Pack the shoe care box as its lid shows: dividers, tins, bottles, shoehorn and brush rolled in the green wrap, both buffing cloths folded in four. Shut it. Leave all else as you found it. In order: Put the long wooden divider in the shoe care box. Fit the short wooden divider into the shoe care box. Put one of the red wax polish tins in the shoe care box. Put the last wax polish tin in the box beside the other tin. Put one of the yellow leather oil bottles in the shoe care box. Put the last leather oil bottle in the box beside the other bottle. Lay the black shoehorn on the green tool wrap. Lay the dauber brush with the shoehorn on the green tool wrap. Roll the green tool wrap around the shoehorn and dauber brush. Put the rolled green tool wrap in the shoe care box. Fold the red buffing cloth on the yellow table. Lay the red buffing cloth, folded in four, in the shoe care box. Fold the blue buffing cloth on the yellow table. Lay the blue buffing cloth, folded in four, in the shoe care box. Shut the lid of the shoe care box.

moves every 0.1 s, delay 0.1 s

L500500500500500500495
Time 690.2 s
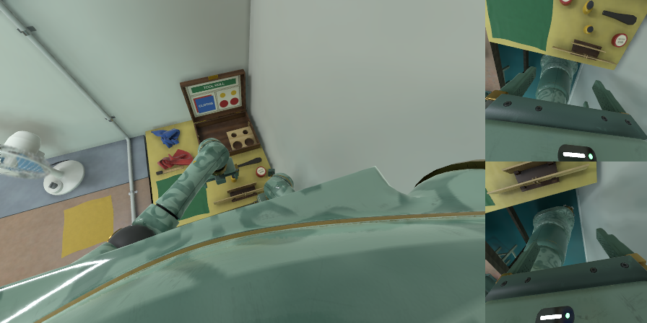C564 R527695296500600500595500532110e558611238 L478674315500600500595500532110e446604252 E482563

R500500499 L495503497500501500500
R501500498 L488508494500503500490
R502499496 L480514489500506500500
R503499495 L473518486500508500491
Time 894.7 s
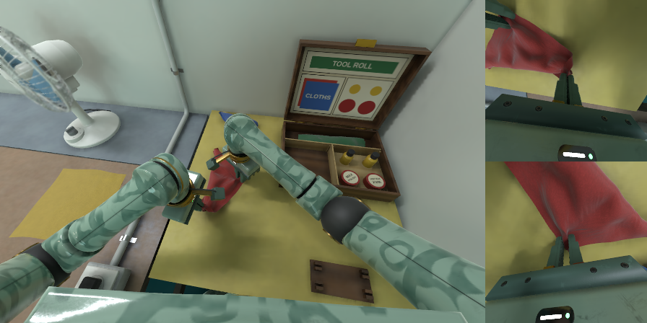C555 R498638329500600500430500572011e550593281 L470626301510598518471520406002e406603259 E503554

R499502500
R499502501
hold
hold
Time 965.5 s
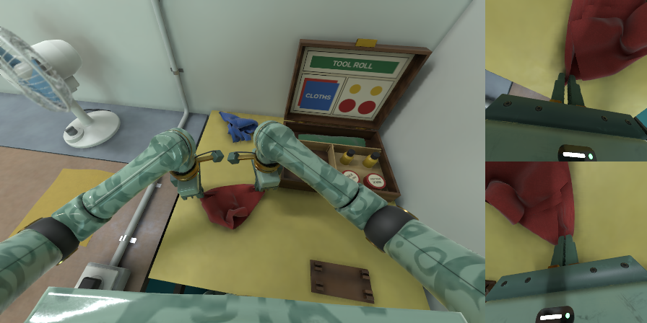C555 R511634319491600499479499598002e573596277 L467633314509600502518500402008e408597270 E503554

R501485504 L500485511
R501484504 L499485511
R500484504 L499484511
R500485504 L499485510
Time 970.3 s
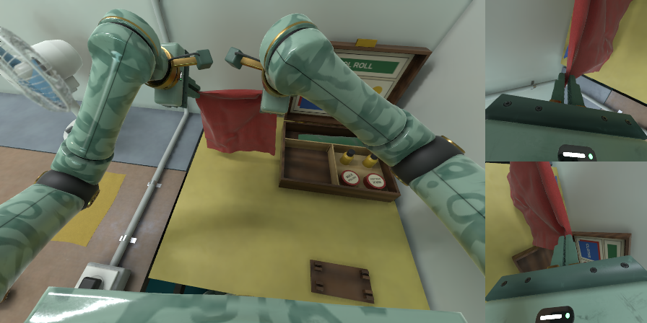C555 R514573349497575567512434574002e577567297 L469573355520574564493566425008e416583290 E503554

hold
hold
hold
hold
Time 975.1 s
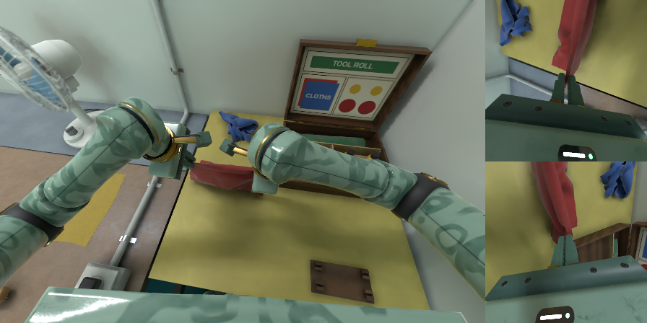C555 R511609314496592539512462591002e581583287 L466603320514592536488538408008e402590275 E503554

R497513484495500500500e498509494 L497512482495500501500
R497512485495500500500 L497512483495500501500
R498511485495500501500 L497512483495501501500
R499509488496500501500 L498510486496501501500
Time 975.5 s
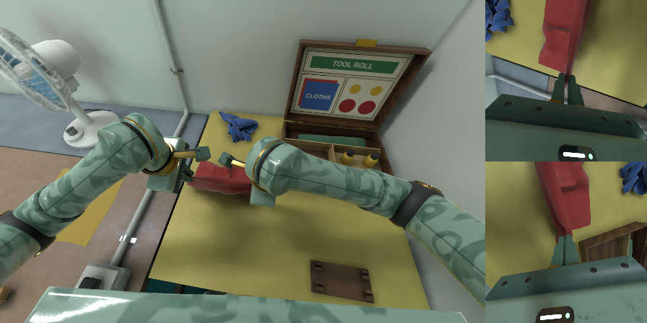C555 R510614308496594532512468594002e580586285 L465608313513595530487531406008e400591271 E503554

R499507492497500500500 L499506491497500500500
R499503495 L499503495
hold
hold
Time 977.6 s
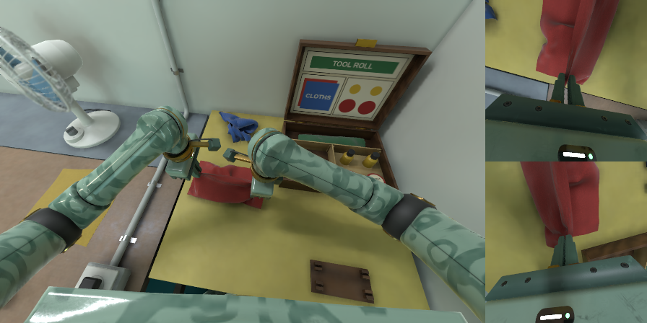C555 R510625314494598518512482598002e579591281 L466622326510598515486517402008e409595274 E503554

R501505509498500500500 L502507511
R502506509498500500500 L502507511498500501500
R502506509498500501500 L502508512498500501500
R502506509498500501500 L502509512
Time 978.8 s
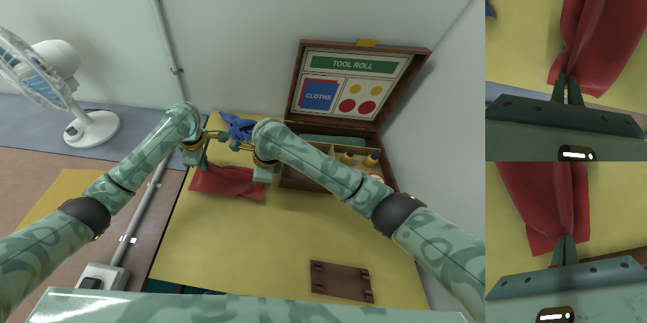C555 R511634325493599508512492599002e575591282 L468633339508600506485507401008e420596279 E503554

R501500500 L500500500
hold
hold
R500500501 L499500501
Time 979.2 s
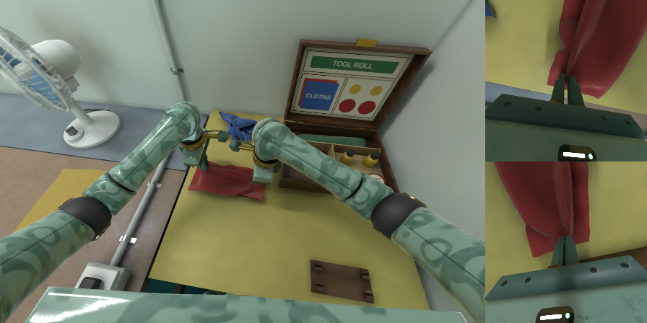C555 R511634325493599509512492599002e575591282 L468633339508599506485507401008e420596280 E503554

R500501502500500500510 L499501503500500500505
R500501503500500500508 L500501504
R501500503500500500507 L500500504500500500505
R501499503 L500499503
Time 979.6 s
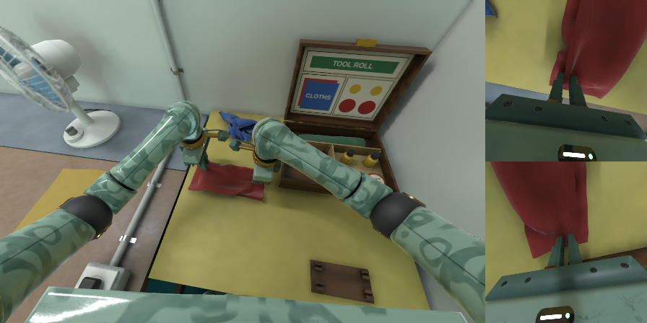C555 R511634326493599509512492599009e575591282 L468634340508600506485507401018e421595280 E503554

R500499503500500500511 L499499503501500500508
R500500503 L499499503
R500499503 L499499503
R500494502 L500495502
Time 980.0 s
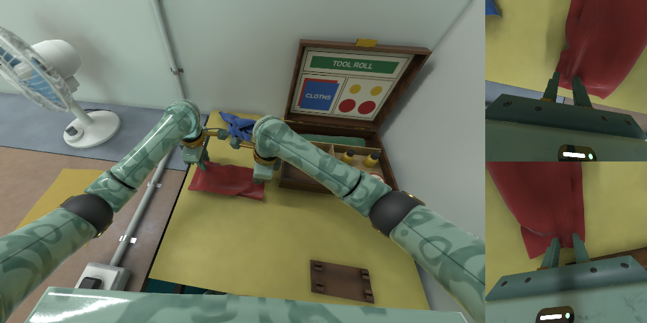C555 R512634328493599508512492599026e574591282 L467634342508599506485508401026e421595281 E503554

R500490501500500500504 L500490502500500500504
R501488501 L499488502
R501489501 L499489502
R500493501 L500493501
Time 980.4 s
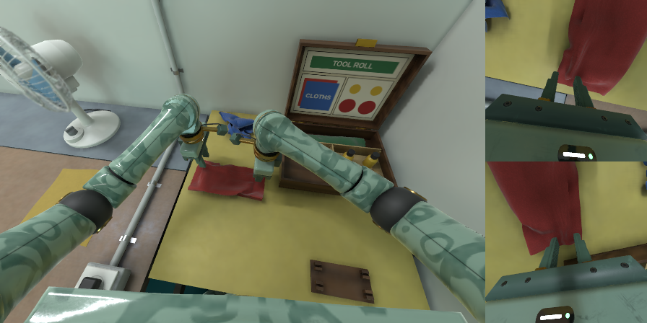C555 R512630329493599509512492599030e574589284 L467630343508599506485508401030e421593282 E503554

L500497500
R500499500
hold
L500499500500501500500
R501497498500504501500 L501497501499504500500e504500502
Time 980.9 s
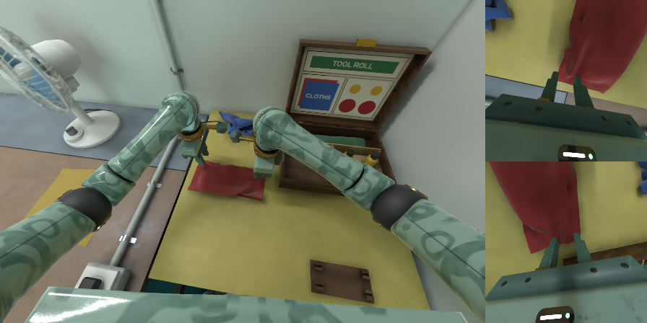C555 R512629329493599508512492599030e575588285 L467629343508599506485508401030e421593283 E503554

R502495496500508501500 L501495502499508500500
R504492495500512501500 L501493502498513501500
R504490494500514501503e505500498 L502491503498516501503
R504490493500515501500 L502489504498517500500
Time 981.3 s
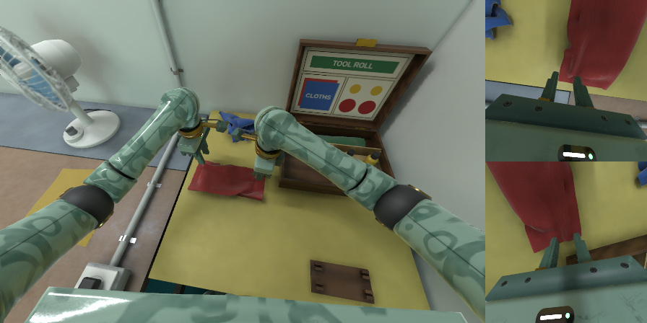C555 R513627328493599509522493597030e576588284 L467627344508600504474506404030e422591285 E503554

R504490493500516501500 L502490504498517500500
R504490493500516501500 L501490504498517501500
R504490494500516502500 L501490504498517501500
R504490493499515502500 L501490503497517500500
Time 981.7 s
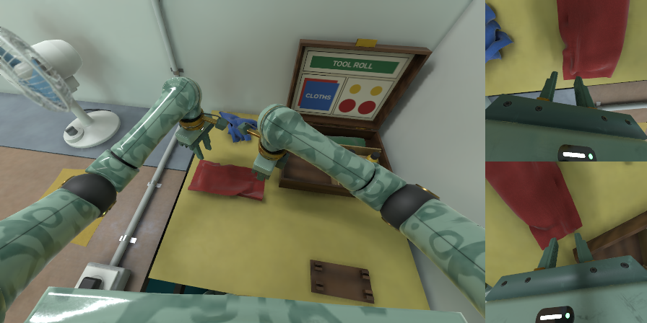C555 R514623325494599511544493589033e579587284 L468623346508600498451502413033e424587289 E503554

R504490493499515501500 L502490503497517500500
R504490493500516501500 L502490504498517501500
R504490494500515502500 L501490504498516501500e502486510
R504492495500512501500 L500492503498513500500e498486509
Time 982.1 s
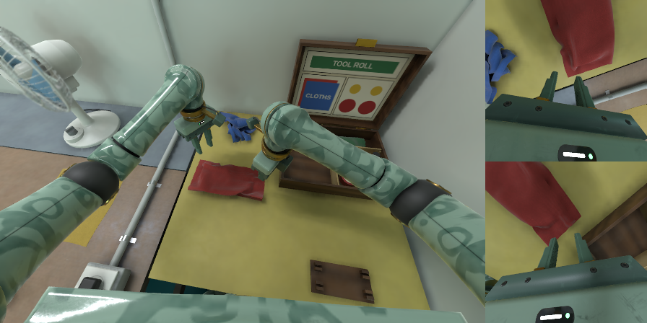C555 R516619322494599512564494577033e582584286 L469619347505600493430499429033e426583293 E503554

R502494496500508501500 L500494502499509500500e498490506
R501497498500504500500 L500497501500505500500e499495503
hold
hold
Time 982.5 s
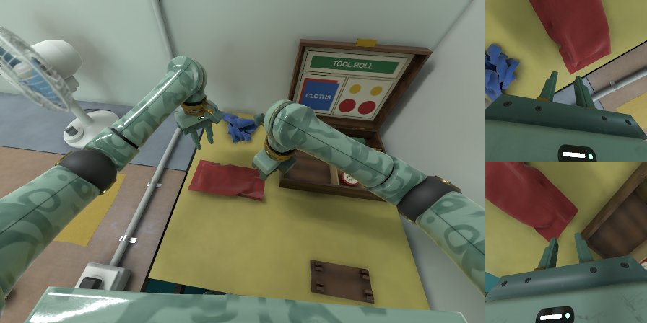C555 R517617321495599513574495568033e584582286 L469616348504599490420497440033e425578296 E503554

hold
R494500498500505501500 L504501497499503500500
R488501497500509501500 L508502495499508499500
R483503497501513501500e485503503 L511503494499512499500
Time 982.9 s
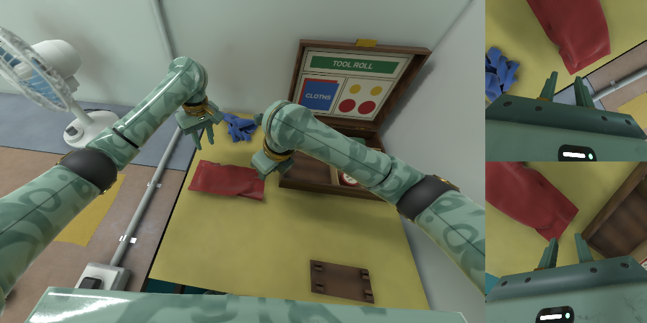C555 R516617320495599513577496564033e584582287 L470617348504599489418497442033e426578296 E503554

R480503496501516501500e482504503 L513503493498514499500e508499502
R478504495501517502500 L514504492498515499500e507496504
R478504496501517502500 L515503493498515498500e508498503
R478504495501517502500 L514503493498516498500
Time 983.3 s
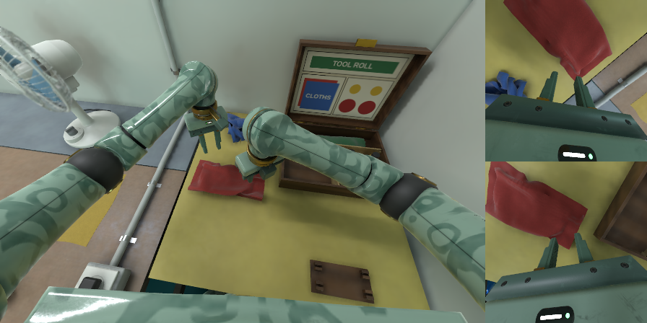C555 R507619319496599516590496544033e577583288 L476619345502599486408497461033e429578297 E503554

R479503496502517501500 L514504492498516499500
R479503496502517501500 L515504492498515499500
R479503495501517502500 L514504493498515499500e511499501
R478504495501517502500 L514504493498515499500e509496503
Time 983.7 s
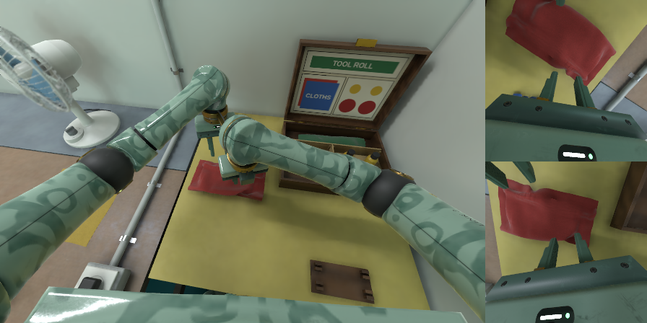C555 R498620317499598518598497520033e568583290 L482620342501598483401498483033e434579297 E503554

R478504496501517502500 L514504493498515498500
R480504496501517502500 L513504493498515498500
R482505496501516502500 L512505493498515499500
R487508496501511501500 L509508495499510499500
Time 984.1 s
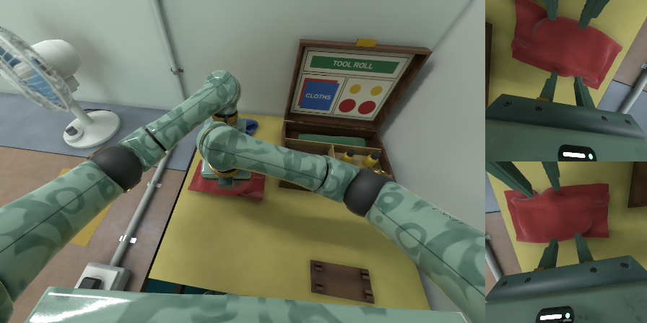C555 R490622315502598519600499494033e559583290 L488622340499598480400500506033e439578298 E503554

R492511497501506500500 L505511497500505500500
R496514499 L503514498
R499514500 L501514499500500500500
R500512499 L500512500
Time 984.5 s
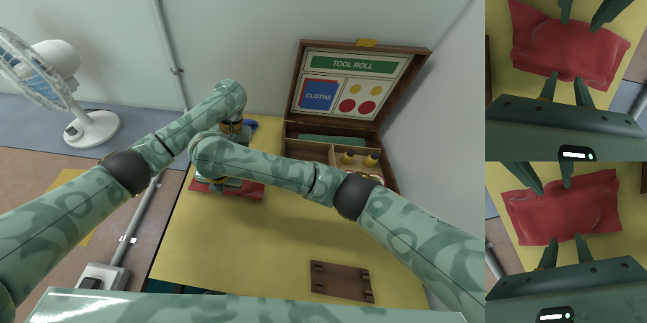C555 R486628315503598520599500486033e555585289 L490628338497598479401500513033e442580297 E503554

R500508499 L500508500
R500504500 L500504499
hold
hold
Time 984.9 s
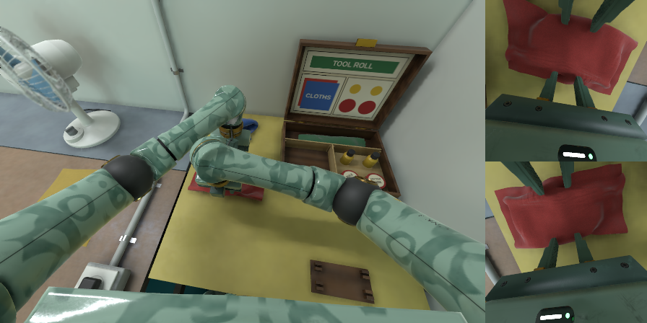C555 R486631315503598520599500487033e555586287 L490631338497598479401500513033e443582296 E503554

R500499499
R500500499500500501503 L500500500500500500503
R500503497 L500503501
R500507495500500500500 L501506502
R500508496 L500507502
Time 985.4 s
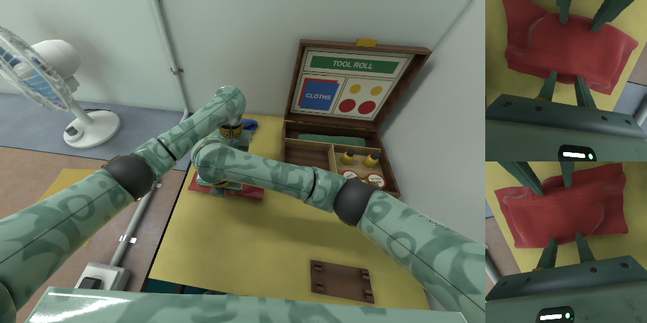C555 R486631314502598520599501487036e555587287 L490631339497598479401500513036e444582295 E503554

R500508498 L500506501
R500507499 L500506500
R500507500 L500506499
hold
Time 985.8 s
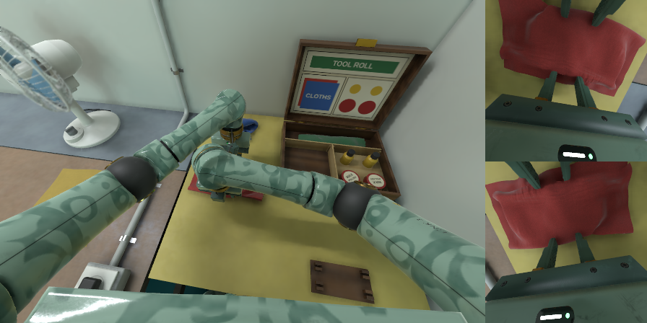C555 R486635313503598520599500487036e555588286 L490634339497598479401500513036e445582295 E503554

R500501499500500500497
R500500499500500500509
hold
hold
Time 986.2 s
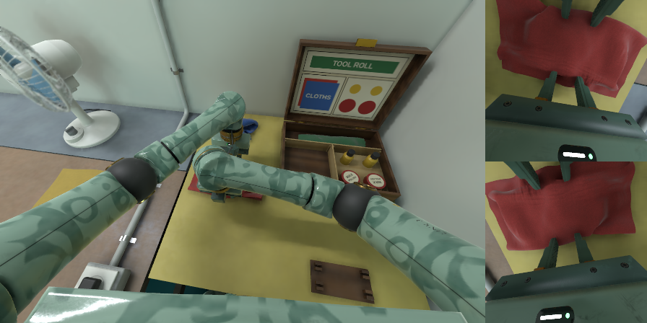C555 R486636313503598520599500487034e555589285 L490635339497598479401500513036e445583295 E503554

hold
R500499499
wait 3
R500501500 L500501499
R500502500 L500502499
R500503500 L500503499
R500502500 L500503499
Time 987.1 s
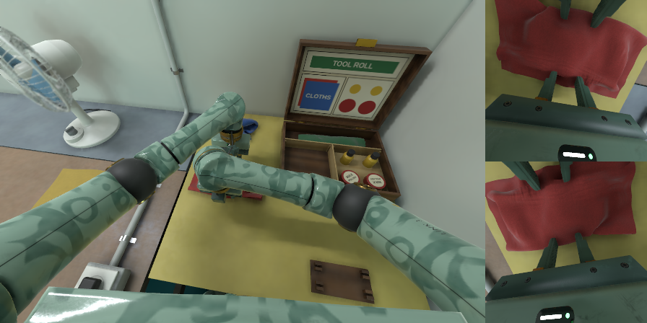C555 R486636313503598520599500486035e555589285 L490636339497598479401500513036e445583295 E503554

R500502501 L500503499500500500497
R500503501500500500493 L500503499500500500491
R500503501
R501504500 L499503499500500500503
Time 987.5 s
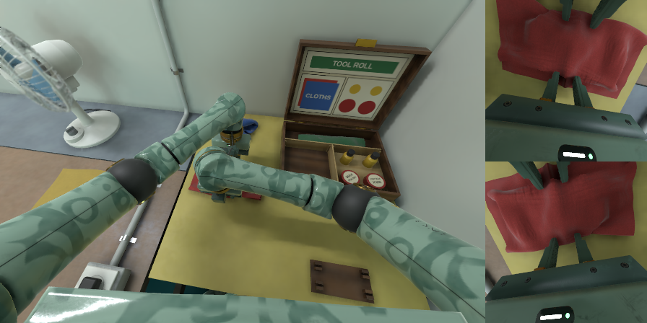C555 R486637314503598520599500487028e555589285 L490636339497598479401500513027e445583295 E503554

hold
R501503500500500500496 L499503499500500500495
hold
L500502499
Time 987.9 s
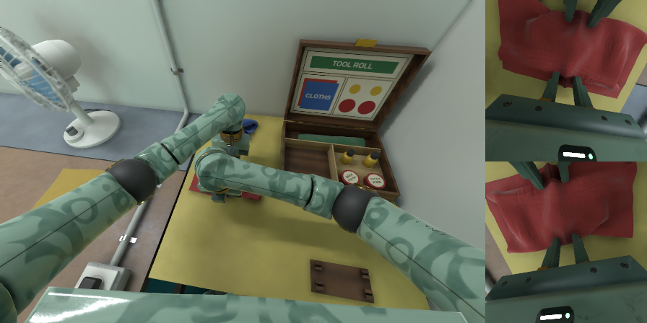C555 R486637314502598520599501487024e555589285 L490636339498598480401500513024e445583295 E503554

hold
R501502500500500499494 L500502500499500500495
hold
R501503500500500499495 L499502499500500500494
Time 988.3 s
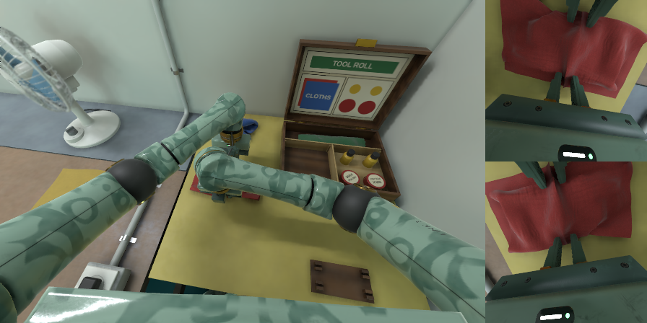C555 R486637314502598520599501487019e555589285 L490636339498598479401500513019e445583295 E503554

hold
R501503500499500500495 L499502499500500500497
hold
R502502500500501500497 L500503500499500500496
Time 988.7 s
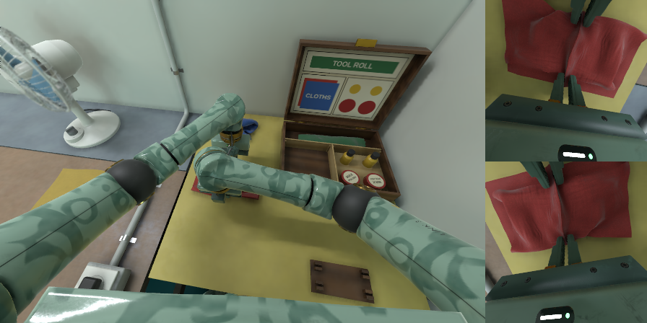C555 R486637314502598520599501487008e555589285 L490636339498598480401500513010e445584295 E503554

hold
R501503500500500499500
L500502500
hold
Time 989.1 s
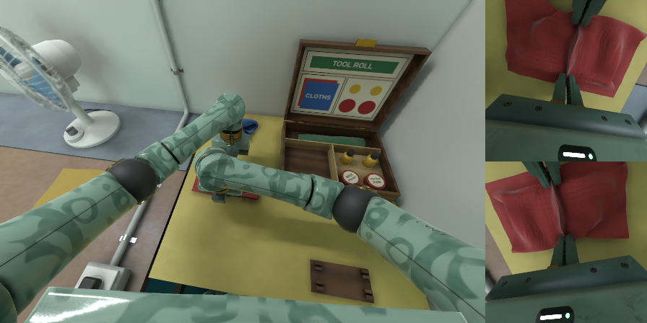C555 R486637314502598520599500487003e555589285 L490636339498598479401500513005e445583295 E503554

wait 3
L500503499
hold
L500502500
hold
hold
L500503499
R501502500
hold
R501503500 L500502500
hold
hold
L500503499
hold
hold
L500502500
hold
L500503499
hold
hold
L500502500
hold
L500503499
hold
hold
L500502500
hold
L500503499
hold
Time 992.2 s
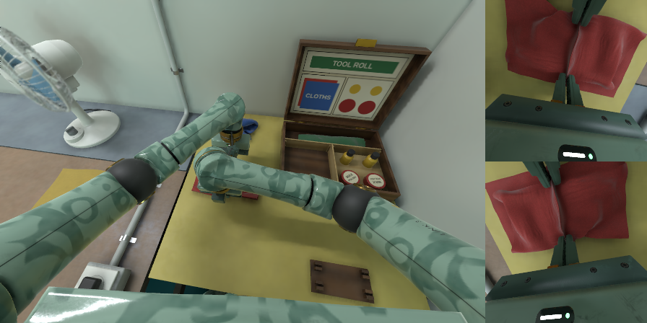C555 R486637314503598520599500487003e555589285 L490636339498598479401500513005e445583295 E503554

hold
hold
L500502500
hold
L500503499
hold
R501502500
L500502500
R501503500
L500503499
hold
hold
hold
L500502500
hold
L500503499
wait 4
L500502500
hold
hold
R501498500 L500498499
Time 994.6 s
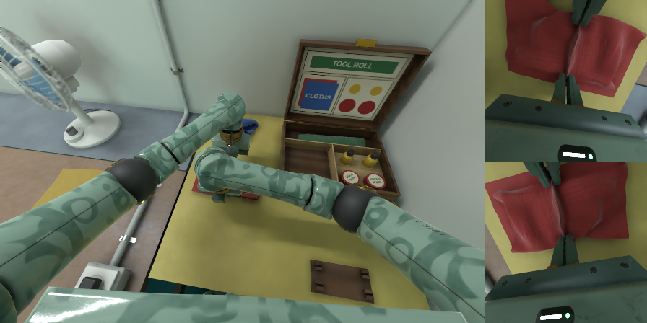C555 R486637314503598520599500487003e555589285 L490636339498598479401500513005e445583295 E503554

R501494500 L500494499
R500490500 L500491500
R500488499 L500490500
R500488500 L500489499
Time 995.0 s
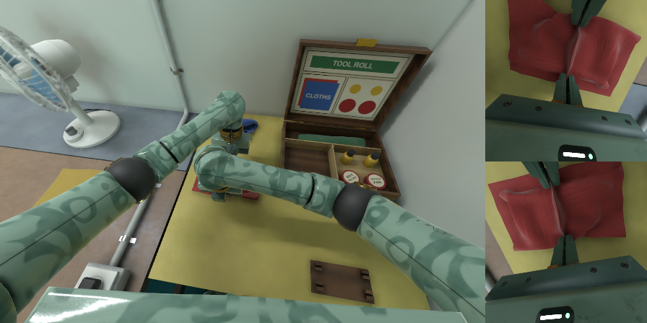C555 R486635314503598520599500487002e555589286 L490634339498598479401501513004e444583295 E503554

R500489500 L500489499500500500495
R500488500 L500489500
R500489499 L500490500
R500493500 L500494499
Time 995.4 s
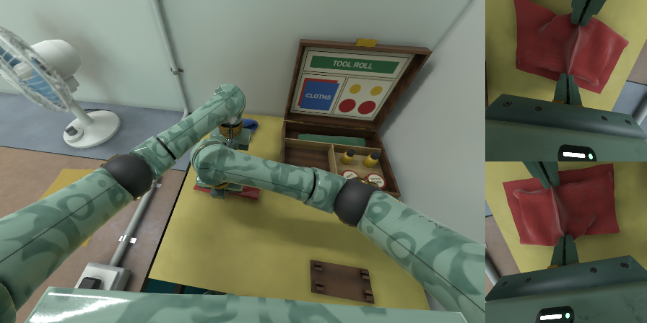C555 R486630314503598520599500487002e555587287 L490629339498598479401501513002e443581296 E503554

hold
hold
hold
R501495499500499500500 L500495500500499501500
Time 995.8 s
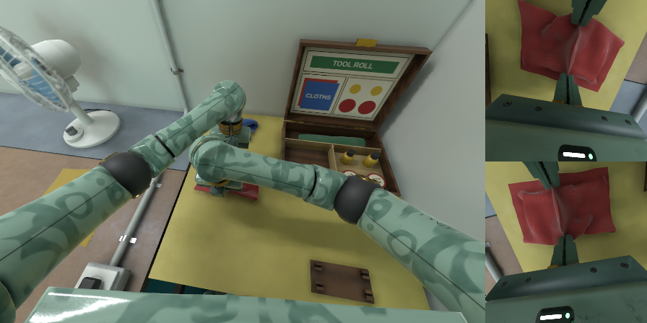C555 R486628314503598520599500487002e555586288 L490628339498598479401501513002e443581296 E503554

R501489500 L500489500
R501484500500498500500 L499484500501498500500
R501481500500498500500 L499481501501497500500
R503479500500497500500 L498480501500497500500
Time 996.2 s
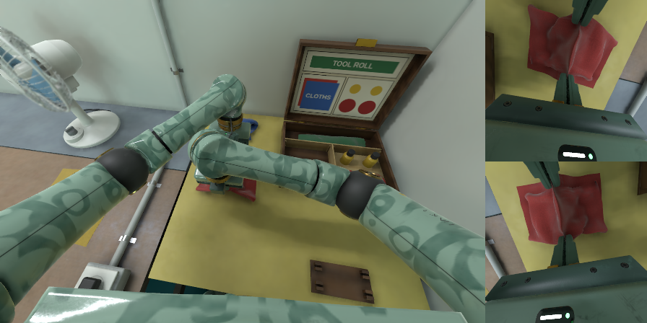C555 R487624314502598520599500489002e555584289 L489623339498598480401500511002e441579298 E503554

R504480500500496500500 L499480501499497500500e491483510
R505481501500494498500 L499481501499494499500e488484508
R505481502500491496500 L498481501500491497500
R506481502500489496500 L498481501500488496500
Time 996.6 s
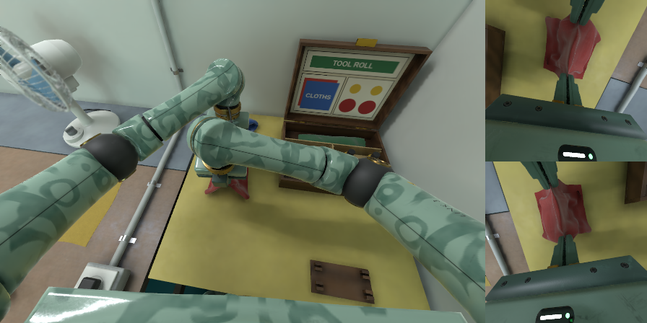C555 R488615314502598521600499496002e557579293 L489615340500598480400501504002e437573301 E503554

R508481502500488496500 L498482501500487496500
R509483503501487495500 L498483502500488496500
R509484504501487495500 L499485502500488496500
R508486504501488495500e507483507 L499486502501488495500
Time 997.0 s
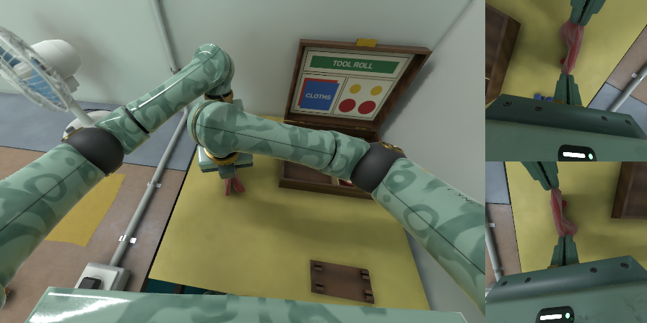C555 R492607316504597522599492515002e559572297 L488607340510598481401507486002e432570302 E503554

R509488506501488495500e508485506 L500488503502488495500
R510490507502488496500e508490504 L500490503502488496500
R510492508502488496500e509491504 L501492503502488496500
R510493508502488495500e509489504 L501493503502487496500
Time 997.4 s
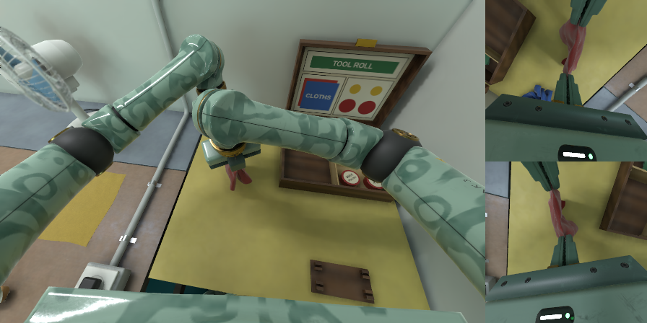C555 R496603319506596526594486532002e562567299 L488603342519597486406514468002e427569301 E503554

R510494508502488495500e509492502 L501494503502487496500
R510494509503488496500 L501494503503488496500
R511494509503488496500 L502494503503488495500
R510494508503488496500 L502495503503488495500
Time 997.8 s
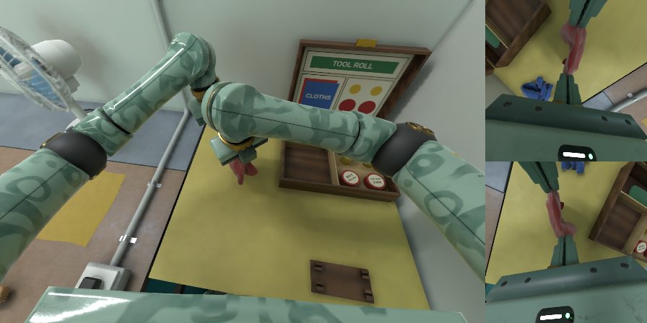C555 R500600323507595530585478548002e566564300 L489600343527596494415521452002e423571300 E503554

R510494509503488495500 L501495504503488496500
R510494509503488495500 L500494504503488496500
R510494509503488496500e511494501 L501494503502488496500
R510494509502488496500e511495500 L501494503502488496500
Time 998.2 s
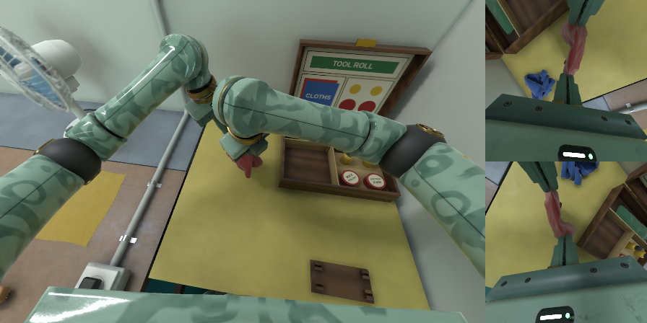C555 R504598327507593536574471561002e570564300 L489598345534594504426529439002e420573298 E503554

R510494509502488495500 L502494503503488496500
R510495509503488496500 L502495503504488496500
R509496510504488497500 L502496503504488496500
R509497510505488497500 L503497503504488496500e499509495
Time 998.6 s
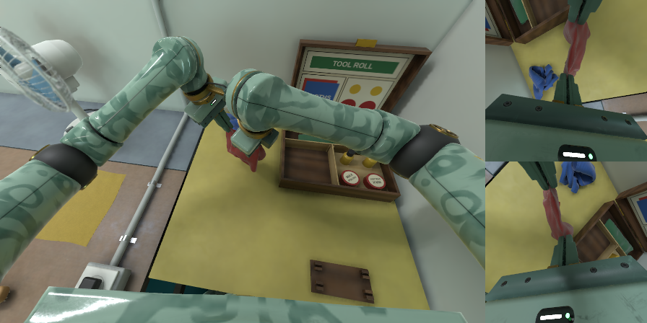C555 R509596331506591540560464572002e574564299 L490596347537592514440536428002e418575296 E503554

R509498511505489497500 L503497502505488497500
R509498511505489497500 L504498502505488498500
R509498511506488497500 L504498502505488498500
R509499511506488498500 L505499502505488498500
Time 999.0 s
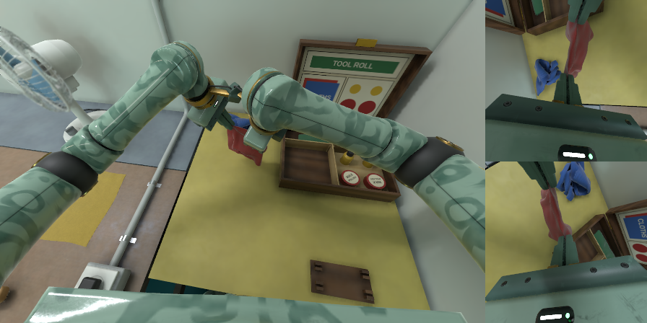C555 R512595336502588547545457578002e578568297 L491595348537589527455543422002e417578294 E503554

R508499511506488498500 L504499502506488498500
R508498512505488497500 L504499502506488497500
R508498511505488497500 L504499502506488497500
R508498511506489498500 L503499501505489498500
